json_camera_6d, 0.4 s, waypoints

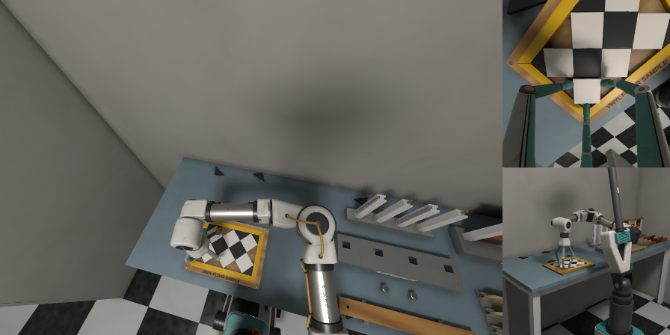R -185 354 760, -1 56 83, 4 83 -56, 57, tips 0 -35 199, 33 19 199, -26 16 199. Base. Camera 862, 0 -55 -83
{"arm": {"position": [-0.185, 0.354, 0.760], "rotation": [0.999, -0.028, 0.030, 0.040, 0.829, -0.557], "gripper": 0.057, "thumb": [0.000, -0.035, 0.199], "index": [0.033, 0.019, 0.199], "middle": [-0.026, 0.016, 0.199]}, "base": [0.000, 0.000, 0.000]}

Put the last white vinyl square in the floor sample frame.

{"arm": {"position": [-0.186, 0.359, 0.767], "rotation": [1.000, -0.010, 0.019, 0.019, 0.828, -0.560], "gripper": 0.042, "thumb": [0.000, -0.027, 0.199], "index": [0.023, 0.010, 0.197], "middle": [-0.022, 0.014, 0.199]}, "base": [0.000, 0.000, 0.000]}
